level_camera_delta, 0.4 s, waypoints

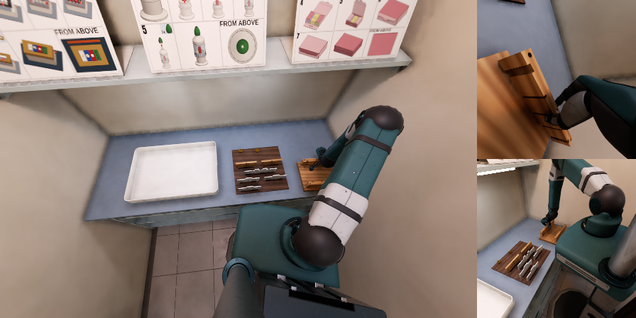R 511 877 476, 52 85 -2, -5 5 100, 6, tips 16 31 125, 16 60 125, 7 45 63. Base. Camera 964, 0 88 48, 100 0 0

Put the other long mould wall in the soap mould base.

R501503500500500500494t501518494i503483493m500500500 B500500500
